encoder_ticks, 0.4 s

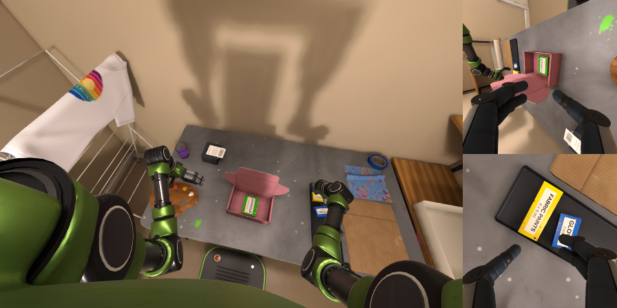R joints 23 7 75 31 -56 104, 535 -389 853, 7 -21 -97, -80 -59 7, 59, tips 0 -39 145, 12 38 147, -12 37 146. L joints 25 -4 110 12 -107 -116, 411 244 1021, 0 -77 -64, 11 64 -76, 39, tips 0 29 145, 12 -27 146, -12 -28 146. Torso joints 791. Base. Camera 103 15 1785, 54 12 -83, 21 -98 0
2311,2123,2898,2396,1409,3233,59,0,-39,145,12,38,147,-12,37,146,2334,2008,3302,2182,834,727,39,0,29,145,12,-27,146,-12,-28,146,791,0,0,2048

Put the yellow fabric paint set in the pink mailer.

2363,2239,2720,2370,1539,3532,60,0,-38,145,12,37,147,-12,38,146,2334,2007,3302,2182,833,726,39,0,30,146,12,-27,146,-12,-28,146,791,0,0,2048
